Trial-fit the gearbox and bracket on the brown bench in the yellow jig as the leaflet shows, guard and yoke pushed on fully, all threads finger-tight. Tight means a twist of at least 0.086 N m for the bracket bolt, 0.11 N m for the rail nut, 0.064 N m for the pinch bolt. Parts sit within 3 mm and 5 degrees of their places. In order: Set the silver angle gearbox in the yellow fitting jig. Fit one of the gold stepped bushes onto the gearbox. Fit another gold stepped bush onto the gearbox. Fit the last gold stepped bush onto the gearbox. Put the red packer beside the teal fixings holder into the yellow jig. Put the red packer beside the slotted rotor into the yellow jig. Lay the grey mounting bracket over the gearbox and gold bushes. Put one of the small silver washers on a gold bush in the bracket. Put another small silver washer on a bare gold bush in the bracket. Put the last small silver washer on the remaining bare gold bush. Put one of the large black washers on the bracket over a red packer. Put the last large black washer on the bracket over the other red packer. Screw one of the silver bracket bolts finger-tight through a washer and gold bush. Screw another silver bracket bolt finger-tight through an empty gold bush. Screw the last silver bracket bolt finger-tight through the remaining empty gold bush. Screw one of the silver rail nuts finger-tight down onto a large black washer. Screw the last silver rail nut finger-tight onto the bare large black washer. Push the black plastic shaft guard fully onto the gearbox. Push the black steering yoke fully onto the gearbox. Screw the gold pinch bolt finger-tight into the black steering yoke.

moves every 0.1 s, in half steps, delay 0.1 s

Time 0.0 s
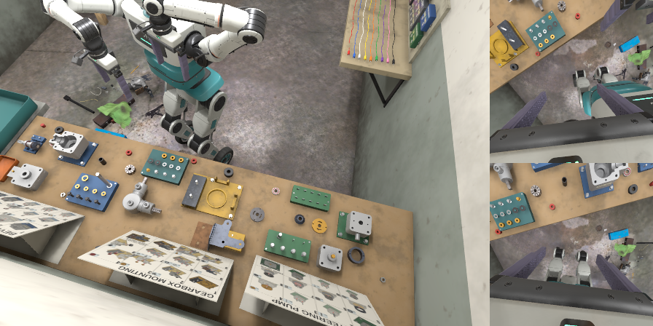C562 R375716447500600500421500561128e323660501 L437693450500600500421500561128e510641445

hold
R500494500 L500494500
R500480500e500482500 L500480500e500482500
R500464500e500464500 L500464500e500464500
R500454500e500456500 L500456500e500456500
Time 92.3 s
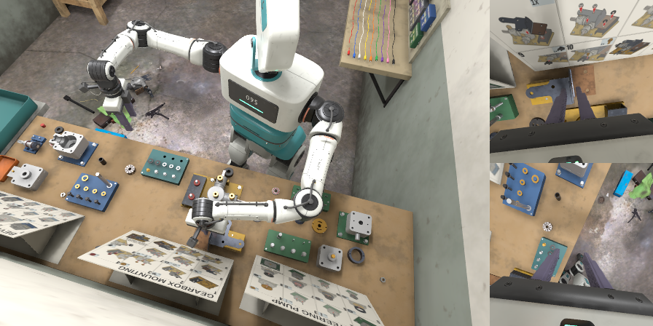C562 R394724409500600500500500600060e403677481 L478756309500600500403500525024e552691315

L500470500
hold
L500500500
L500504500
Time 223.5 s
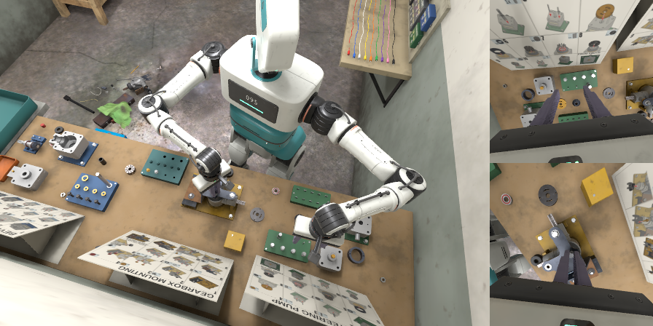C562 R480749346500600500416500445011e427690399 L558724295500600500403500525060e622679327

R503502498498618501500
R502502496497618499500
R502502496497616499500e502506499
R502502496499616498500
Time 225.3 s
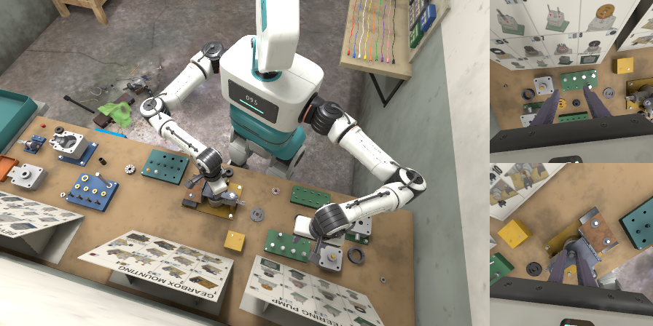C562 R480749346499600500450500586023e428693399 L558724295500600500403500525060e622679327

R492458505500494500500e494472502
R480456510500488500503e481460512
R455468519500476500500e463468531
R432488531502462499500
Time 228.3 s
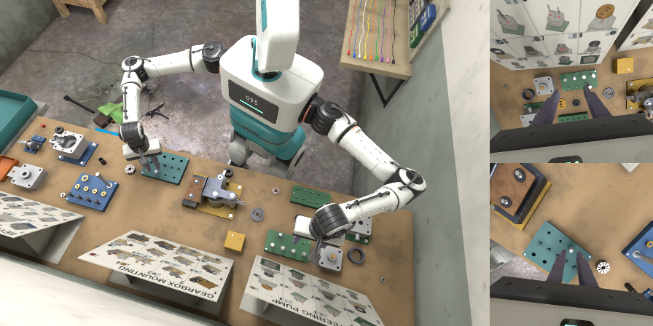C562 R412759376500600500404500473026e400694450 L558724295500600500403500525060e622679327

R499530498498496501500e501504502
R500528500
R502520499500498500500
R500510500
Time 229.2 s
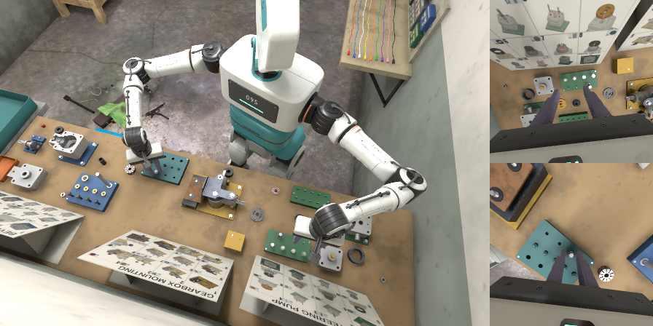C562 R413766376500600500405500470026e401696450 L558724295500600500403500525060e622679327

hold
hold
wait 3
R500486500
R500468500
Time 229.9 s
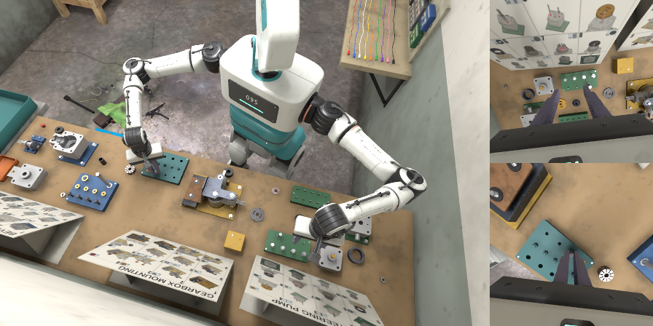C562 R413766376500600500405500470011e401696450 L558724295500600500403500525060e622679327

R500440500
R500416500
R500400500
R503396501500498500500
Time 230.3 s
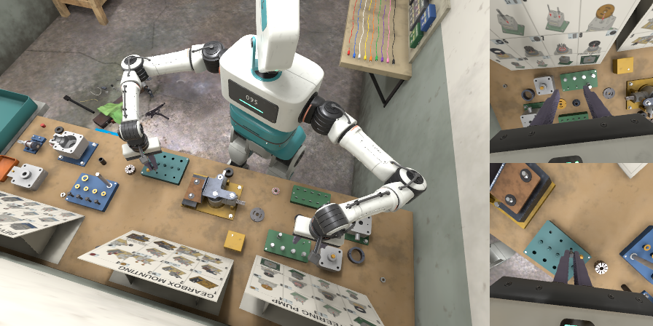C562 R413754376500600500405500470011e400692450 L558724295500600500403500525060e622679327

R512410500500484500500
R524432497502466499500e500468481
R540462492502444499500
R553486490500426500500
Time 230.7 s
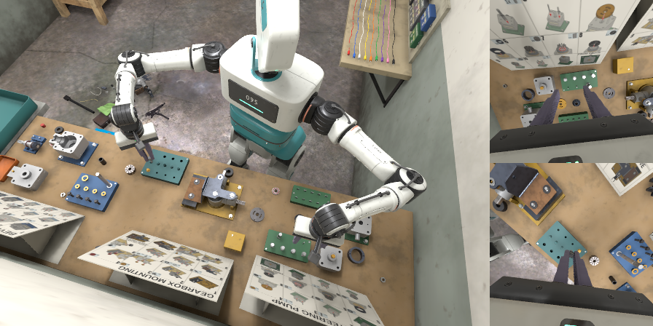C562 R415734376500600500409500458011e400684448 L558724295500600500403500525060e622679327

R562496489500416500500
R566500489500412500500
R565502487500410500500e507496467
R565502487500408500500e509478469 Le500496500
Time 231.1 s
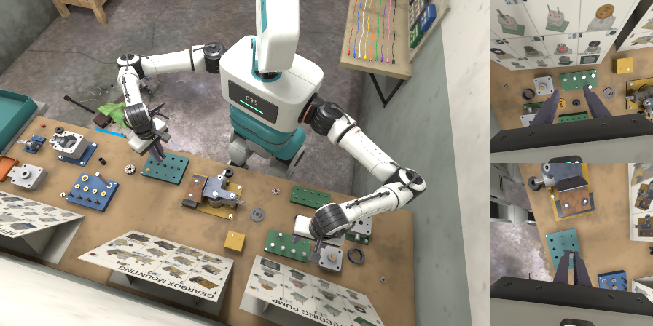C562 R428732374500600500450500413011e401684441 L558724295500600500403500525060e622679327

R566500489499408498500e511480465
R566500489499408498500e513494461
R565500487500408500500e515496457
R566500489500408500500
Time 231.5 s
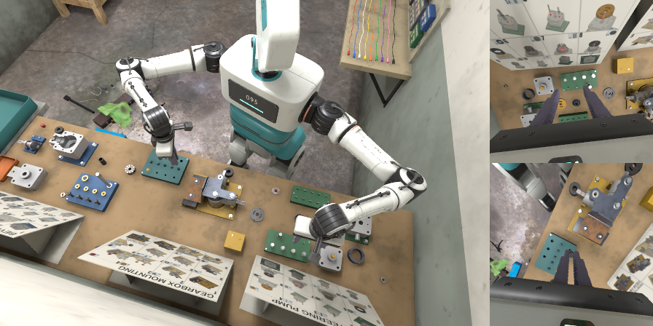C562 R442732371500600500517500402011e403681433 L558724295500600500403500525060e622679327

R566498489500410500500
R566500489499410498500e520498457
R565500487499408498500e524480456
R565500487500408500500e528478454
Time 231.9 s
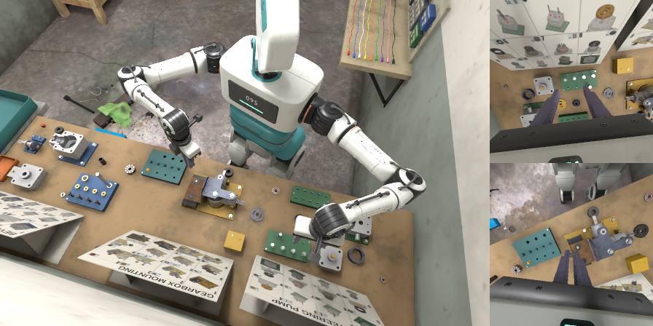C562 R457732368500600500576500435011e408680423 L558724294500600500403500525060e622679327

R565500487500408500500e529494453
R566500489499408498500e532498454
R565500490499410498500
R560500490500414500500
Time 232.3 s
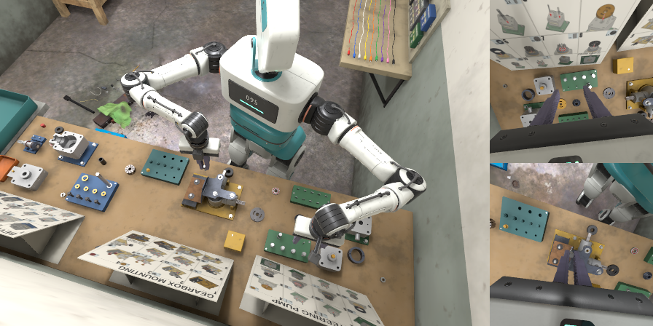C562 R471732366500600500600500500011e414678413 L558724294500600500403500525060e622679327

R550504490500430500500
R535508492499450498500
R519516497499470498500
R509524499500486500500
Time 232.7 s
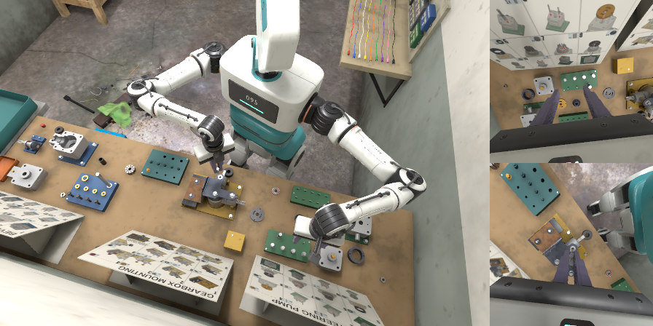C562 R482733364500600500586500550011e420679405 L558724294500600500403500525060e622679327

R503520501
R500510500
hold
R500502500
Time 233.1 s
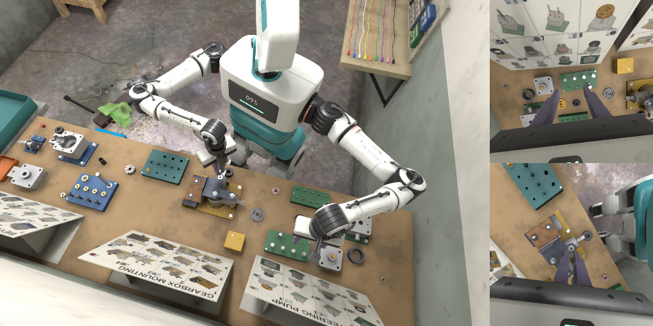C562 R483737364500600500583500556011e421681404 L558724294500600500403500525060e622679327

hold
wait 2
R500508500
R500518500
R500522500
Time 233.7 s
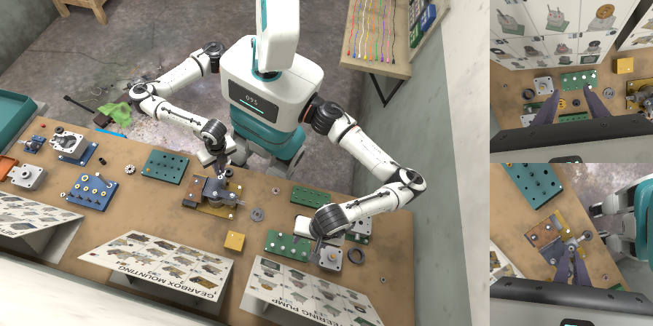C562 R483738364500600500583500556011e421682404 L558724295500600500403500525060e622679327

R500522500
R500520500
R501518502
R500518500
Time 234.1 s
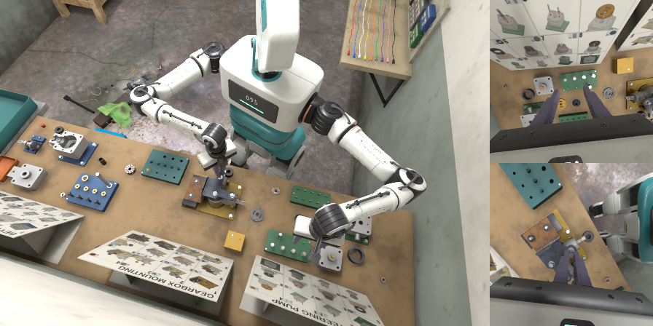C562 R484743364500600500583500556011e421684404 L558724295500600500403500525060e622679327

R500518500
R500518500
R500514500
R500508500
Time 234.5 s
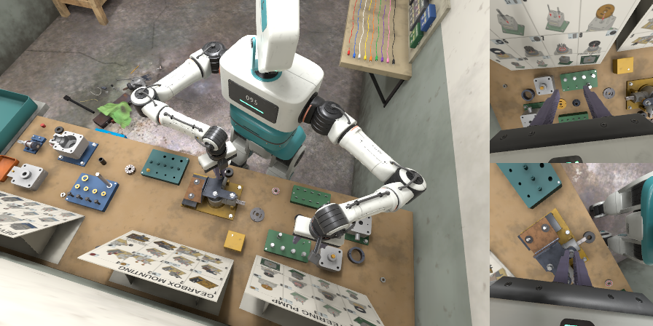C562 R484747364500600500583500556011e421686404 L558724294500600500403500525060e622679327

hold
hold
R503502501500550500500
R503502501500598500500e502500499
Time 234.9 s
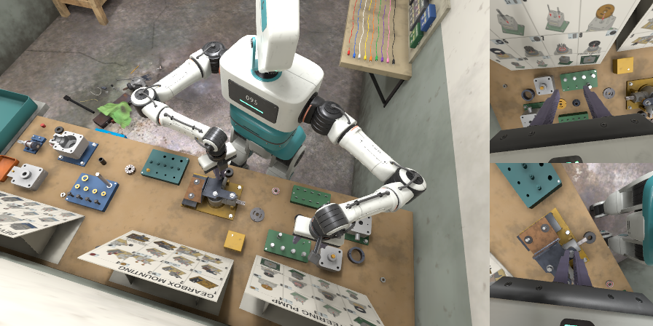C562 R483748364500600500583500556011e421687405 L558724294500600500403500525060e622679327

R503502501500616500500
R503502501499618498500
R504502500499618498500e498504501
R504502500500618500500
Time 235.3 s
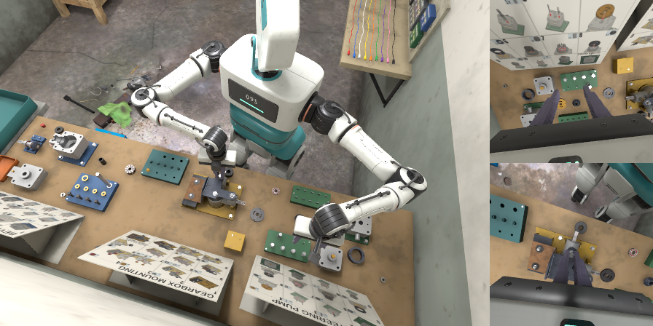C562 R483748364500600499598500479011e421687405 L558724295500600500403500525060e622678327

R504502500502620499500
R504502500499620498500
R504502500499618498500e500500500
R506502498499618498500
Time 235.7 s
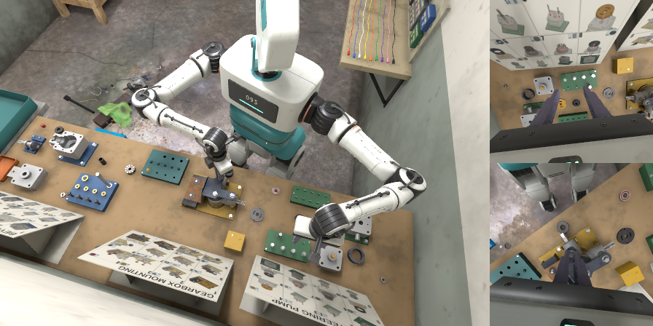C562 R483748364499600500545500411011e421688404 L558724295500600500403500525060e622679327

R505502497499618498500
R505502497499618498500
R505502497499620498500
R505502497499620498500
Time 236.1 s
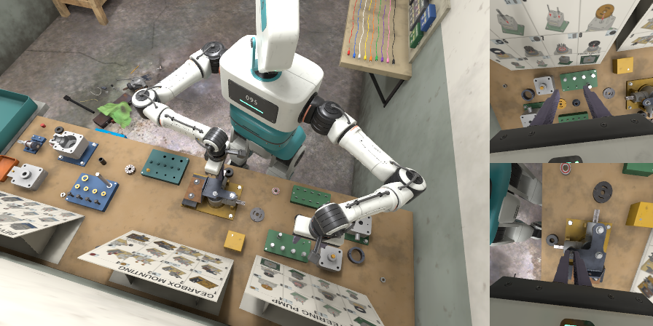C562 R483748364499600500460500408011e421689404 L558724295500600500403500525060e622679327

R505502497499618498500e500502500
R504502495497618499500
R502502496497618499500
R502502496497620499500
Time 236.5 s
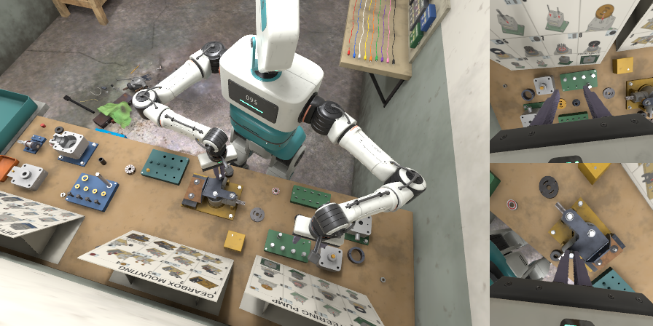C562 R483748364499600501404499473011e421689404 L558724295500600500403500525060e622679327

R502502496497620499500
R502502496497618499500e498502501
R502502496497618499500
R501502497499620498500
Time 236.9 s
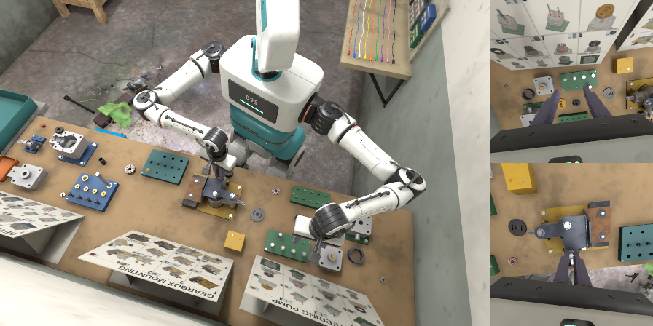C562 R483748364499600500418499558011e422690404 L558724295500600500403500525060e622679327

R501502497499620498500
R501502497497610499500
R501502497497570499500
hold
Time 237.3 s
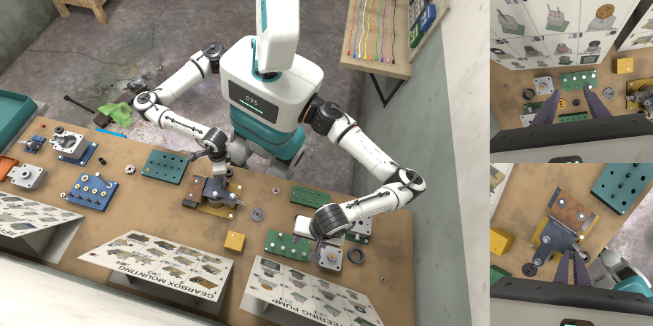C562 R483748364500600500491500600011e422692404 L558724295500600500403500525060e622679327

hold
hold
R502502499500500500510
R502502499500500500509
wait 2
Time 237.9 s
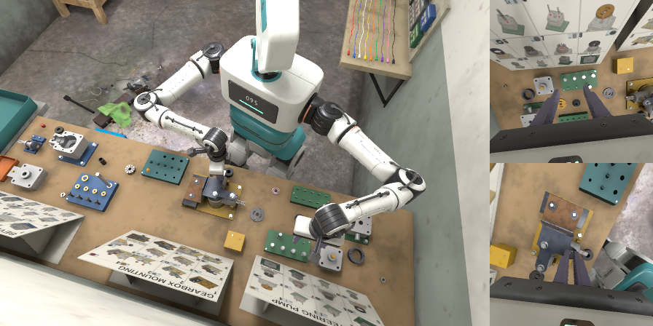C562 R483748364500600500502500600011e422692404 L558724295500600500403500525060e622679327

hold
R499500498
R499498498500474500500
R500498500500428500500
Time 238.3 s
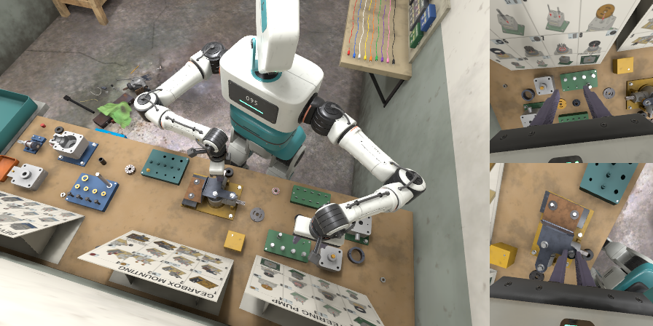C562 R484748364500600500499500600020e422693404 L558724295500600500403500525060e622679327

R502498499500396500500
R500500500500386500500e498488501
R500500500500384500500
R500500500500384500500
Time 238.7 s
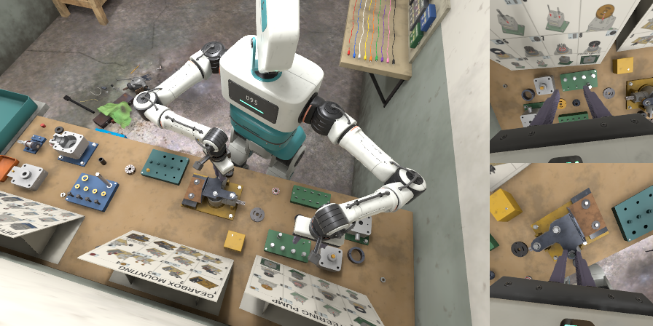C562 R484748363500600500431500572020e422691404 L558724294500600500403500525060e622679327

R500500500500384500500
R500500500500384500500
R500500500500384500500
R500500500500384500500
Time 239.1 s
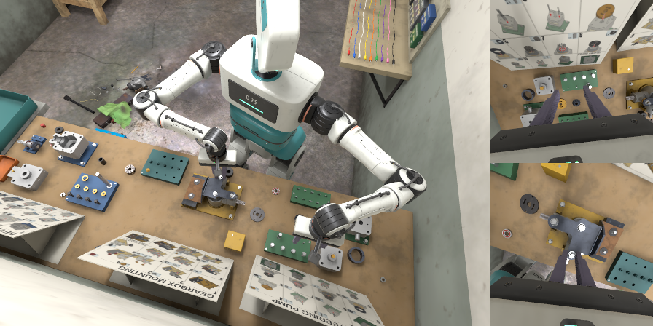C562 R484748364500600500400500493020e421690404 L558724295500600500403500525060e622679327

R500500500500384500500e497490502
R500500500500384500500
R500500500498384501500
R500500500498384501500
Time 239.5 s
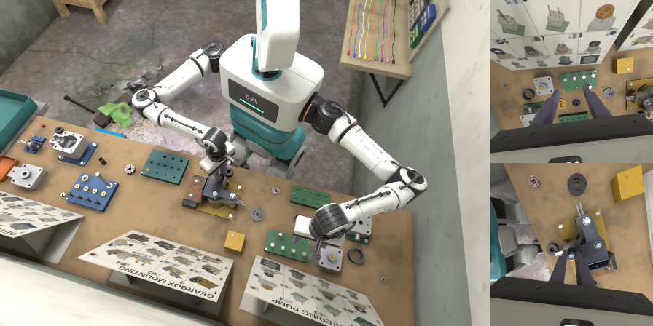C562 R484748363500600500441500419020e421689404 L558724295500600500403500525060e622678327

R500500500500384500500
R500500500501386502500
R500500500500386500500
R500500500500384500500
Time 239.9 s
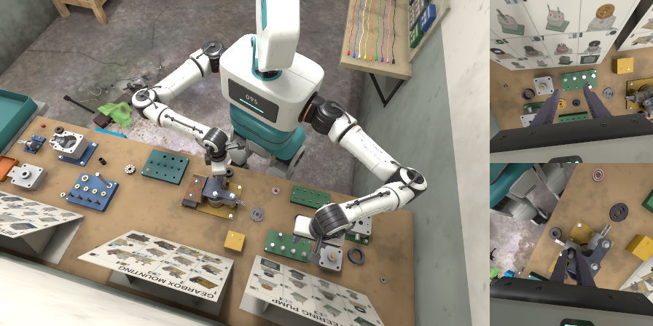C562 R484748363500600500524500403020e421688404 L558724295500600500403500525060e622678327

R500500500500384500500
R500500500498384501500e497492502
R500500500500384500500
R500500500500384500500
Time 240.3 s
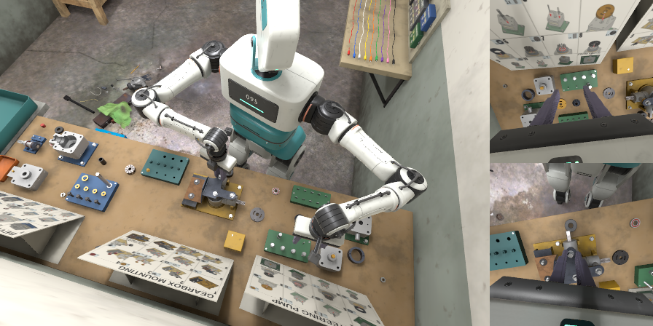C562 R484748364500600500590500456020e421688404 L558724294500600500403500525060e622678327

R500500500500384500500
R500500500500384500500
R500500500500410500500
R500500500500456500500
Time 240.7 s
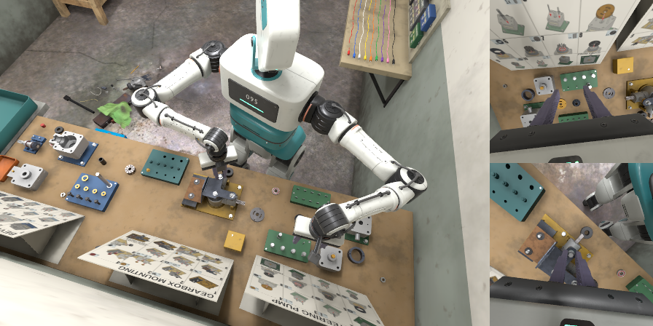C562 R484748364500600500592500538020e421687404 L558724295500600500403500525060e622678327

hold
hold
R500500500500500500480
hold
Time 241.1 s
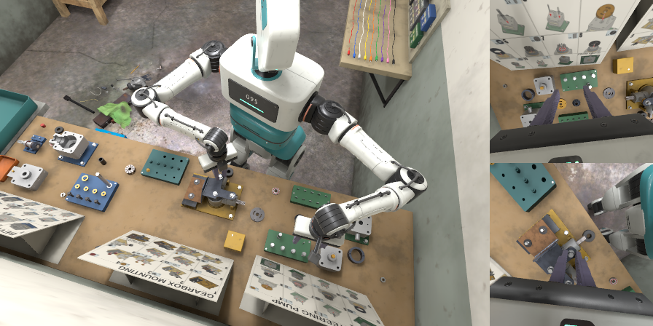C562 R484748364500600500588500548020e421687404 L558724295500600500403500525060e622678327

hold
hold
R501500502500510500500
R501500502499550498500
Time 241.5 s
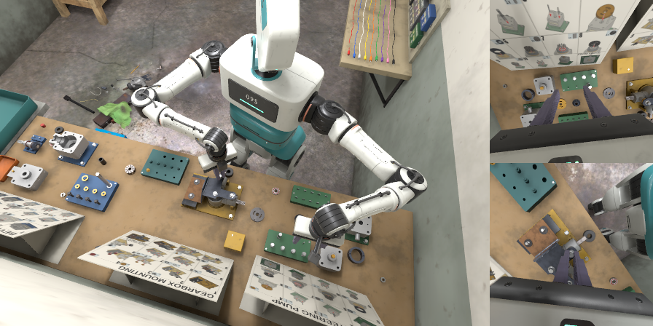C562 R483748363499600500588501548011e421687404 L558724294500600500403500525060e622678327

R503500501499594498500
R503500501500614500500
R503500501502618499500
R503500501501618497500
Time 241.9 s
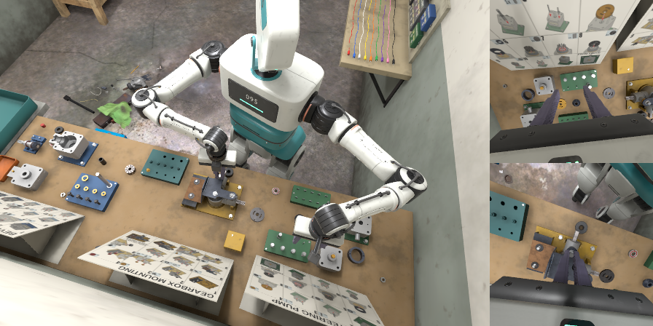C562 R483748363499600500598501482011e421688404 L558724294500600500403500525060e622678327

R503500501499620498500e502500499
R504500500499620498500
R504500500499618498500
R504500500499618498500
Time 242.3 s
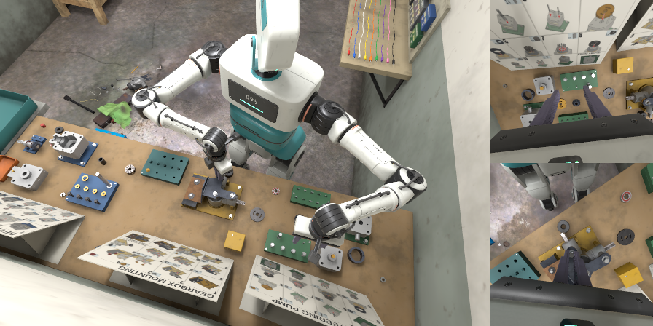C562 R483748364499600500548500412011e421689405 L558724295500600500403500525060e622678327

R504500500499620498500
R506500498499620498500
R506500498499618498500
R505500497499618498500e502502499
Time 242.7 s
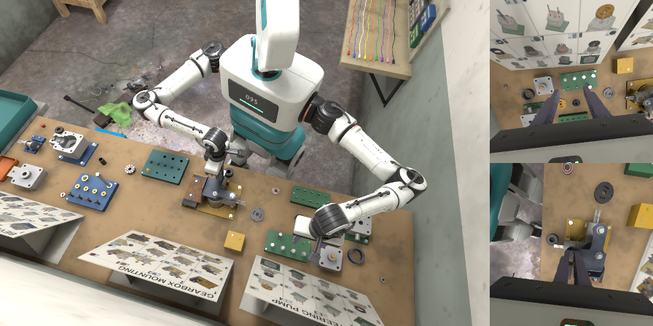C562 R483748364499600500462500407011e421691404 L558724295500600500403500525060e622678327

R505500497499620498500
R505500497499620498500
R505500497497620499500
R504500495497620499500
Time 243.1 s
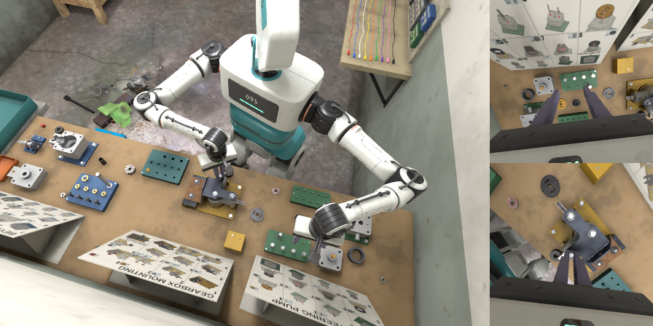C562 R483748364499600501404500471011e422692404 L558724295500600500403500525060e622678327

R504500495499618498500
R502500496499618498500e497480499
R502500496497620499500
R502500496497620499500
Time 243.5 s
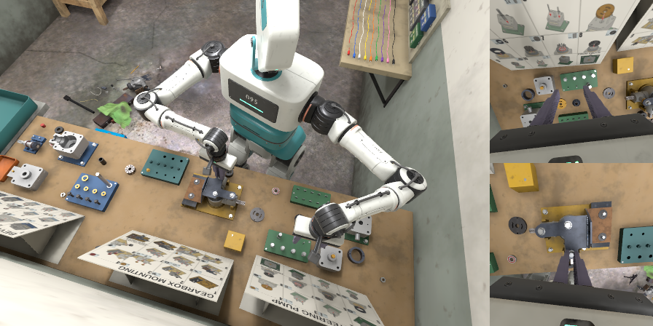C562 R484748364500600500417499555011e422692404 L558724295500600500403500525060e622679327

R502500496499620498500e498506504
R501500497499620498500
R501500497497612499500
R501500497498570501500
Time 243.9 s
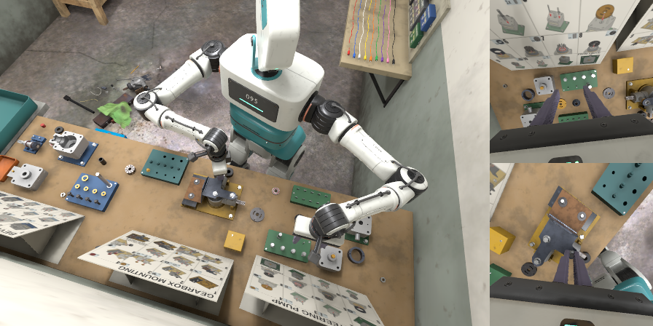C562 R484748364500600500491500600011e422692404 L558724295500600500403500525060e622678327

R501500497500524500500
hold
hold
R499500498499500498510
R499500498499500498509
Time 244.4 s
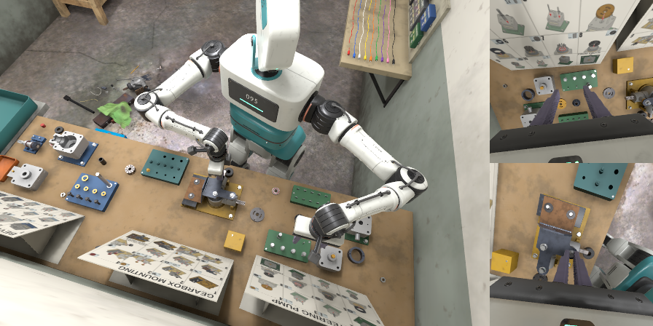C562 R484748364500600500511500599011e422693404 L558724295500600500403500525060e622678327

hold
hold
hold
hold
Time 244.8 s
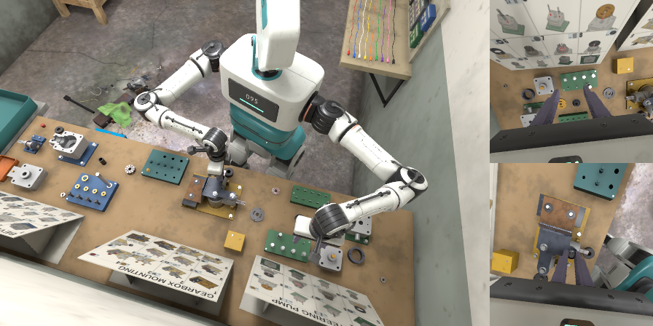C562 R484748364500600500512500599020e422693405 L558724295500600500403500525060e622678327

R501500502500472500500
R501500502500426500500
R500500500500396500500e499486498
R500500500498386501500
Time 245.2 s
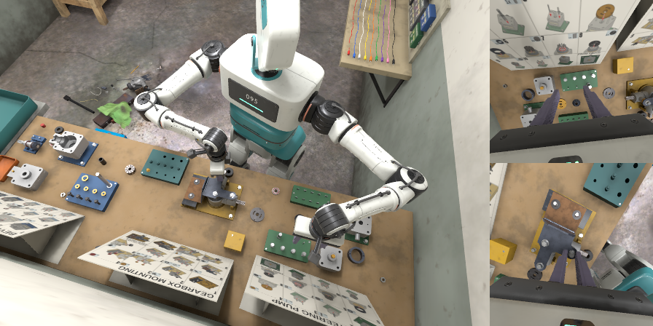C562 R484748364500600500486500599020e421692405 L558724295500600500403500525060e622678327

R500500500498384501500
R500500500501384502500
R500500500501384502500
R500500500500384500500
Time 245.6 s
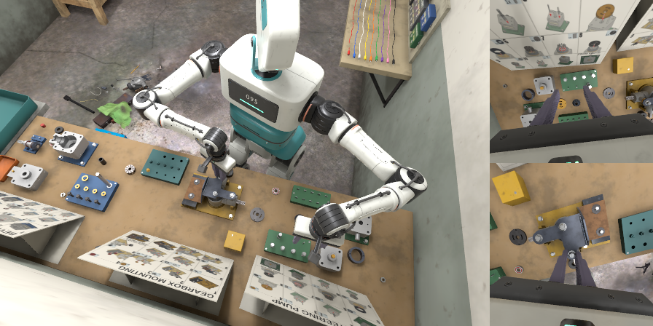C562 R484748364500600500416500554020e421690405 L558724295500600500403500525060e622678327

R500500500500384500500
R500500500500384500500e498490501
R500500500500384500500
R500500500500384500500
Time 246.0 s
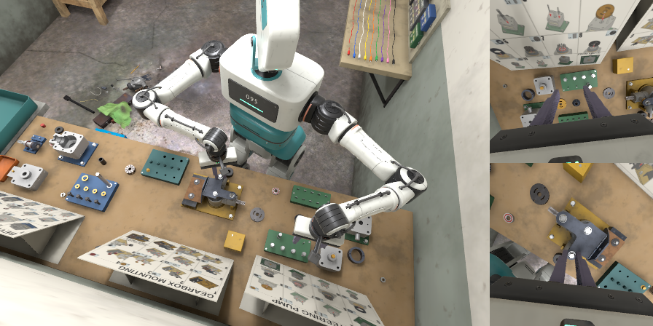C562 R484748364500600500405500470020e421689405 L558724294500600500403500525060e622678327

R500500500500384500500
R500500500498384501500
R500500500498384501500
R500500500500384500500
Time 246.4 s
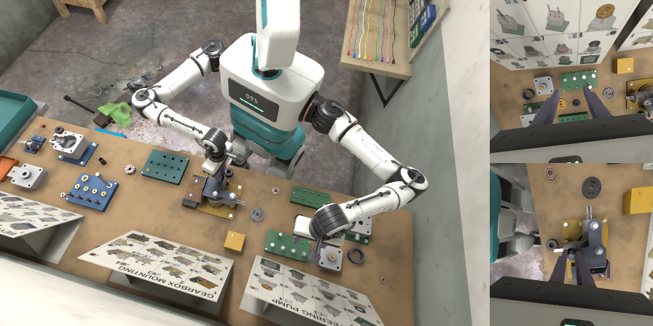C562 R484748364500600500462500407020e421688405 L558724294500600500403500525060e622678327

R500500500500384500500
R500500500500384500500e501486497
R500500500498384501500
R499500498498384501500
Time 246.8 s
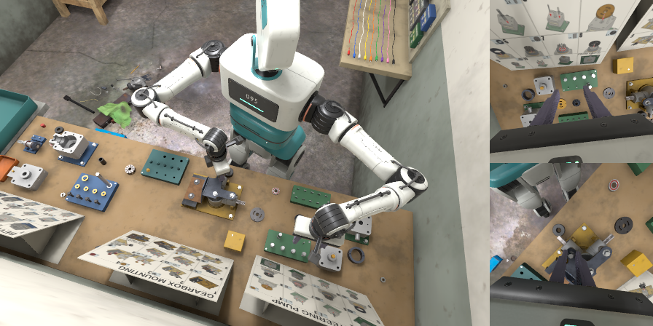C562 R484748364500600500547500412020e421687404 L558724295500600500403500525060e622678327

R500498500500384500500
R500500500500386500500
R500500500500384500500
R500500500500384500500e502490499
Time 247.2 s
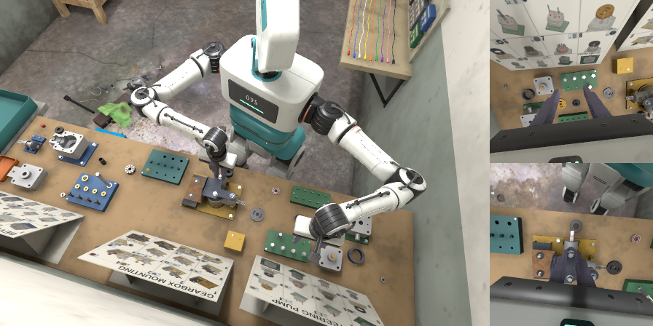C562 R484748364500600500598500479020e421686404 L558724295500600500403500525060e622679327

R500500500500410500500
R500500500500456500500
hold
hold
